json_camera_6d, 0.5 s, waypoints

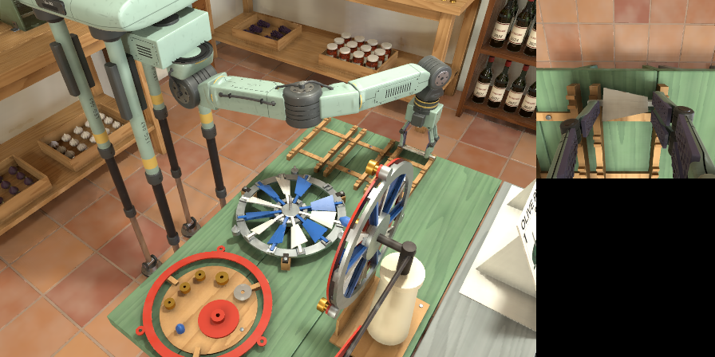R 441 -99 1321, 5 72 69, 80 38 -46, 69. Base. Camera 907, -5 -72 -69
{"arm": {"position": [0.441, -0.099, 1.321], "rotation": [0.595, -0.577, 0.560, 0.802, 0.383, -0.459], "gripper": 0.069}, "base": [0.000, 0.000, 0.000]}

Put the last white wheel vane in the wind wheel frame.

{"arm": {"position": [0.441, -0.096, 1.323], "rotation": [0.596, -0.576, 0.559, 0.802, 0.383, -0.459], "gripper": 0.054}, "base": [0.000, 0.000, 0.000]}
